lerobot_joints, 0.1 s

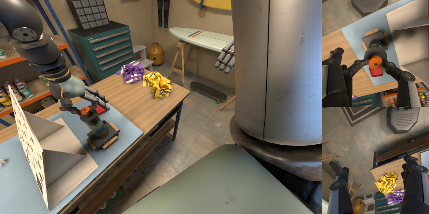R joints 150 -10 99 108 70 56 76, 347 -502 362, 0 0 -100, 0 100 0, 126, tips 0 -75 145, 23 74 147, 0 74 147, -23 74 147. L joints 131 16 -117 96 -72 37 71, 521 70 234, -1 0 -100, 11 99 0, 26, tips 0 23 144, 23 -80 144, 0 -20 146, -23 -79 144. Torso joints 724. Base. Camera 122 -40 579, 57 -33 -75, -50 -87 0
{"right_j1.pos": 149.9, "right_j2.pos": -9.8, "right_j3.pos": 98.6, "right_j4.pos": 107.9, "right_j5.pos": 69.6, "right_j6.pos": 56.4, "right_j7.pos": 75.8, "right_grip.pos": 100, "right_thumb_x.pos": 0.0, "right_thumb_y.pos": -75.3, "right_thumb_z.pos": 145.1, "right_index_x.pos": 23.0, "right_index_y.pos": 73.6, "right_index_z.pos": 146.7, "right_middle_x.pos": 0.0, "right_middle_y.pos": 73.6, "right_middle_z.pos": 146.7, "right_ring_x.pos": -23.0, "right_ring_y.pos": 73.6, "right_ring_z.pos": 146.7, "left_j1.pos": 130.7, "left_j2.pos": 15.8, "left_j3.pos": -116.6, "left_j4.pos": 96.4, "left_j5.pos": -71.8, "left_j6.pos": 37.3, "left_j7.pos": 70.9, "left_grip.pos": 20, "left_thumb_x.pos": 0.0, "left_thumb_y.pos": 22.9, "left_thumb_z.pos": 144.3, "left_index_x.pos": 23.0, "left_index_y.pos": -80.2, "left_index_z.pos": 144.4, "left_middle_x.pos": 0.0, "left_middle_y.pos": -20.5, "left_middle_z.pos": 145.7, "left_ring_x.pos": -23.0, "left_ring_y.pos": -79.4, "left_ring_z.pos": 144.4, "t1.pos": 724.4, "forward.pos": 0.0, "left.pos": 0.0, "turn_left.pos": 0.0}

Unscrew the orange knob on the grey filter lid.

{"right_j1.pos": 149.9, "right_j2.pos": -9.8, "right_j3.pos": 98.6, "right_j4.pos": 107.7, "right_j5.pos": 69.6, "right_j6.pos": 56.5, "right_j7.pos": 76.0, "right_grip.pos": 100, "right_thumb_x.pos": 0.0, "right_thumb_y.pos": -75.3, "right_thumb_z.pos": 145.1, "right_index_x.pos": 23.0, "right_index_y.pos": 73.6, "right_index_z.pos": 146.8, "right_middle_x.pos": 0.0, "right_middle_y.pos": 73.6, "right_middle_z.pos": 146.8, "right_ring_x.pos": -23.0, "right_ring_y.pos": 73.6, "right_ring_z.pos": 146.8, "left_j1.pos": 130.8, "left_j2.pos": 15.9, "left_j3.pos": -116.7, "left_j4.pos": 96.3, "left_j5.pos": -71.6, "left_j6.pos": 37.2, "left_j7.pos": 100.4, "left_grip.pos": 9, "left_thumb_x.pos": 0.0, "left_thumb_y.pos": 8.4, "left_thumb_z.pos": 138.9, "left_index_x.pos": 23.0, "left_index_y.pos": -79.7, "left_index_z.pos": 144.6, "left_middle_x.pos": 0.0, "left_middle_y.pos": 2.7, "left_middle_z.pos": 136.2, "left_ring_x.pos": -23.0, "left_ring_y.pos": -78.7, "left_ring_z.pos": 144.7, "t1.pos": 723.7, "forward.pos": 0.1, "left.pos": 0.1, "turn_left.pos": 0.0}
